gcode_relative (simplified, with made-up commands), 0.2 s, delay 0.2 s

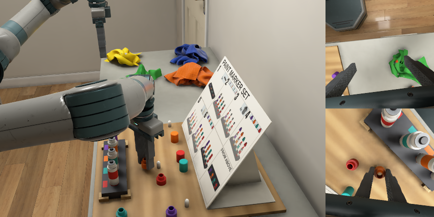R 556 -92 43, 0 0 -100, -55 83 0, 29. L 456 396 243, 0 0 -100, 0 100 0, 128. Camera 496 -974 746, 12 86 -50, 99 -16 -4

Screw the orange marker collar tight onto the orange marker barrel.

T1 G91 G1 X-26.6 Y14.8 Z32.4 A0.0 B-0.1 C7.7 S0.0
